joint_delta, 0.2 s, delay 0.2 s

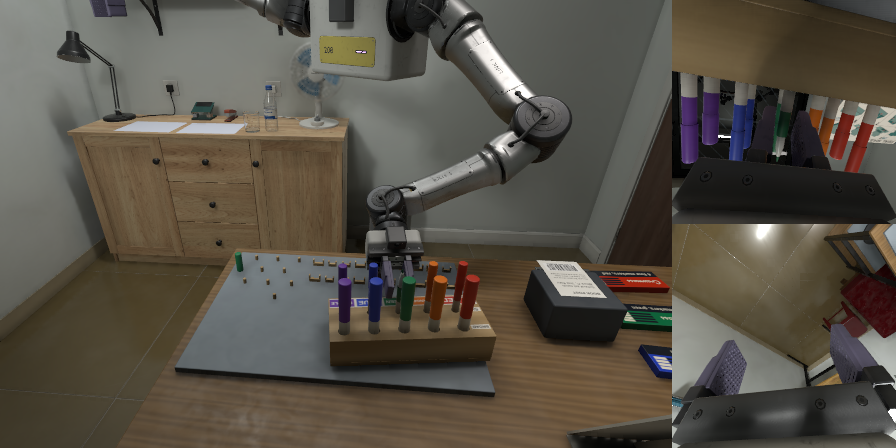R joints 119 46 -106 85 109 -97 37, 565 -312 1305, 0 0 -100, 0 100 0, 94. L joints 14 58 -50 101 -20 -77 108, 472 497 887, 63 68 -39, -73 68 0, 21. Torso joints 443. Camera 911 791 1279, -62 -63 -47, -71 70 0

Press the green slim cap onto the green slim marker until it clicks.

R499500500500499501500500 L500508490572529443487500 T501
